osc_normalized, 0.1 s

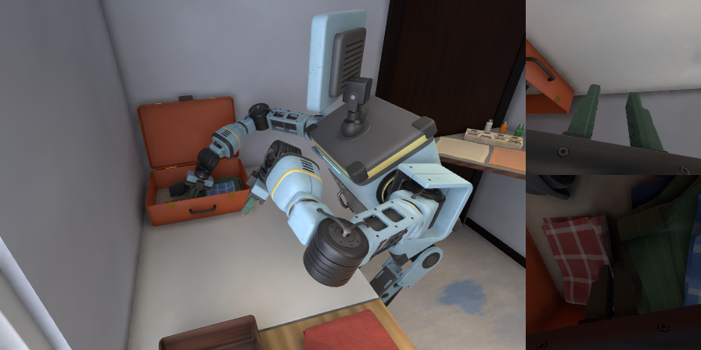R 645 -376 40, 47 0 -88, -88 1 -47, 4. L 467 34 249, 47 -24 -85, 47 88 0, 30. Base. Camera 584 747 773, -20 -84 -50, -97 25 -3

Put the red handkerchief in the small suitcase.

[0.000, 0.000, -0.006, 0.000, -0.007, -0.001, 0.89, 0.000, 0.000, 0.000, 0.000, 0.000, 0.000, 0.46, 0.000, 0.000, 0.000]
